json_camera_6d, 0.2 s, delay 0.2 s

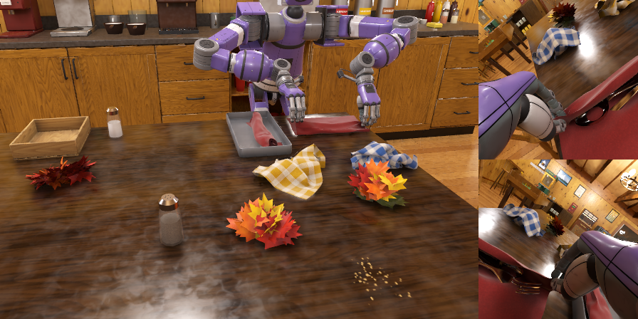R 212 -144 1321, 10 99 3, 21 1 -98, 0, tips 15 44 122, 20 58 125, 5 55 124, -12 53 122. L 456 -136 1364, 1 92 40, -13 -39 91, 0, tips 16 -43 122, 21 -57 125, 4 -57 124, -13 -53 122. Base. Camera 1258, 0 -90 -44
{"right": {"position": [0.212, -0.144, 1.321], "rotation": [0.973, -0.105, 0.206, 0.208, 0.006, -0.978], "gripper": 0.000, "thumb": [0.015, 0.044, 0.122], "index": [0.020, 0.058, 0.125], "middle": [0.005, 0.055, 0.124], "ring": [-0.012, 0.053, 0.122]}, "left": {"position": [0.456, -0.136, 1.364], "rotation": [-0.992, 0.057, -0.113, -0.126, -0.391, 0.912], "gripper": 0.000, "thumb": [0.016, -0.043, 0.122], "index": [0.021, -0.057, 0.125], "middle": [0.004, -0.057, 0.124], "ring": [-0.013, -0.053, 0.122]}, "base": [0.000, 0.000, 0.000]}

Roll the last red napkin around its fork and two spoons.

{"right": {"position": [0.211, -0.145, 1.325], "rotation": [0.973, -0.103, 0.207, 0.209, 0.000, -0.978], "gripper": 0.000, "thumb": [0.017, 0.057, 0.116], "index": [0.020, 0.048, 0.121], "middle": [0.005, 0.053, 0.123], "ring": [-0.012, 0.053, 0.122]}, "left": {"position": [0.455, -0.148, 1.365], "rotation": [-0.992, 0.058, -0.114, -0.127, -0.315, 0.941], "gripper": 0.000, "thumb": [0.017, -0.053, 0.118], "index": [0.020, -0.049, 0.123], "middle": [0.004, -0.056, 0.124], "ring": [-0.013, -0.053, 0.122]}, "base": [0.000, 0.000, 0.000]}
